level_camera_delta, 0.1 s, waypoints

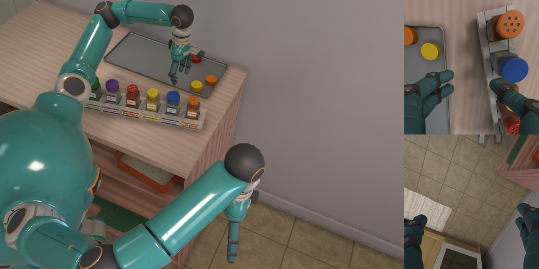R 121 797 420, 0 100 0, -6 0 100, 126, tips 0 -75 146, 12 74 147, -12 74 147. L -5 920 1057, 0 100 0, -42 0 -91, 51, tips 0 35 145, 12 -33 147, -12 -33 147. Base. Camera 1947, 6 76 65, 100 -8 0

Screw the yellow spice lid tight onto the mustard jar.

R500501500 L530515535500450500501t500500500i500500500m500500500 B500500500
